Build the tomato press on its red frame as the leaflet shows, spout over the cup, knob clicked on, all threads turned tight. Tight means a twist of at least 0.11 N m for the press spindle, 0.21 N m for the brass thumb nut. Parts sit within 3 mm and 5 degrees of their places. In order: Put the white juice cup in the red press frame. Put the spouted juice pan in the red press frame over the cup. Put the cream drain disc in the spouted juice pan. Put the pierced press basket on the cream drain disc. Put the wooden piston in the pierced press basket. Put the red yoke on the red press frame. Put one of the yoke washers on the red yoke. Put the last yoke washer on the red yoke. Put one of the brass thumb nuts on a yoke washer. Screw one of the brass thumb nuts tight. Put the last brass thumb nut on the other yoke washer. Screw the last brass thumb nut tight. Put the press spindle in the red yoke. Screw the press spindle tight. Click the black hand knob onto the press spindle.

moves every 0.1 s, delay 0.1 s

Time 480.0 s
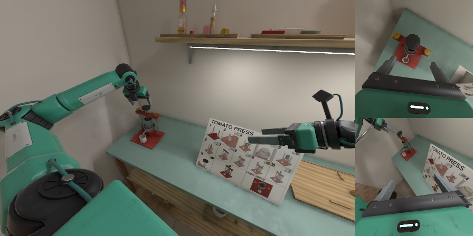C536 R566569322441558556578524557110e631609241 L448585400505591541599500487097e370559325

L502492467
L501495479
L500497489499500500500
hold
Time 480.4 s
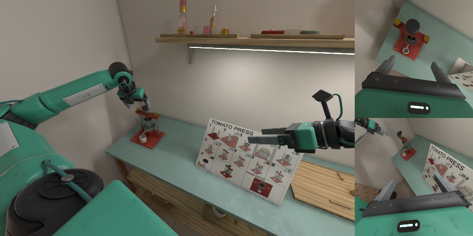C536 R566569322441558556578525557110e631609241 L448582388505591540599500488100e367556321

hold
hold
hold
hold
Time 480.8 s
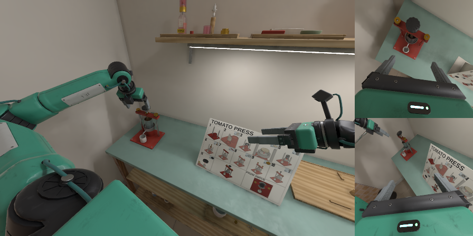C536 R566569322441558556578525557110e631609241 L448582388505592540599500488100e367556321

hold
hold
hold
hold
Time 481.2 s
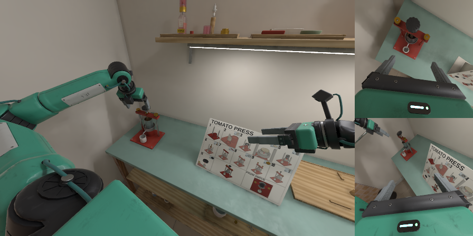C536 R566569322441558556578524557110e631609241 L448582388505592540599500488100e367556321

hold
hold
hold
hold
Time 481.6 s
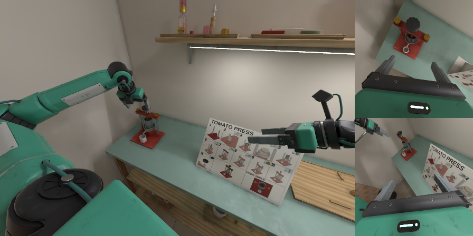C536 R566569322441558556578524557110e631609241 L448582388505592540599500488100e367556321

done
